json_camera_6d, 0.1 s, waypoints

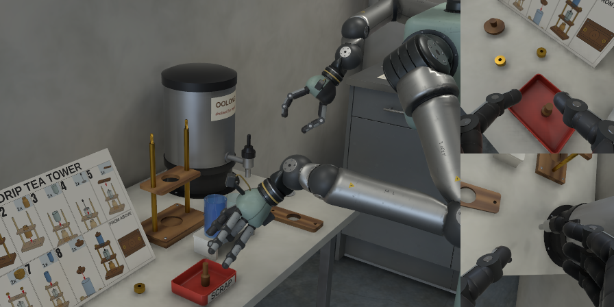R 189 -96 1805, -63 77 11, -76 -64 10, 54, tips 0 -37 145, 23 35 146, 0 35 147, -23 35 147. L -36 183 1386, -77 61 18, -7 -37 93, 33, tips 0 27 145, 23 -101 131, 0 -24 147, -23 -100 132. Base. Camera 1594, 1 -93 -37
{"right": {"position": [0.189, -0.096, 1.805], "rotation": [-0.148, 0.023, -0.989, -0.763, -0.639, 0.099], "gripper": 0.054, "thumb": [0.000, -0.037, 0.145], "index": [0.023, 0.035, 0.146], "middle": [0.000, 0.035, 0.147], "ring": [-0.023, 0.035, 0.147]}, "left": {"position": [-0.036, 0.183, 1.386], "rotation": [-0.632, -0.700, -0.331, -0.073, -0.372, 0.925], "gripper": 0.033, "thumb": [0.000, 0.027, 0.145], "index": [0.023, -0.101, 0.131], "middle": [0.000, -0.024, 0.147], "ring": [-0.023, -0.100, 0.132]}, "base": [0.000, 0.000, 0.000]}

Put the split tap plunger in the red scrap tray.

{"right": {"position": [0.189, -0.097, 1.806], "rotation": [-0.149, 0.023, -0.989, -0.763, -0.638, 0.101], "gripper": 0.054, "thumb": [0.000, -0.038, 0.144], "index": [0.023, 0.036, 0.146], "middle": [0.000, 0.035, 0.147], "ring": [-0.023, 0.035, 0.147]}, "left": {"position": [-0.031, 0.172, 1.373], "rotation": [-0.627, -0.702, -0.340, -0.091, -0.367, 0.926], "gripper": 0.034, "thumb": [0.000, 0.027, 0.145], "index": [0.023, -0.103, 0.129], "middle": [0.000, -0.024, 0.147], "ring": [-0.023, -0.103, 0.129]}, "base": [0.000, 0.000, 0.000]}
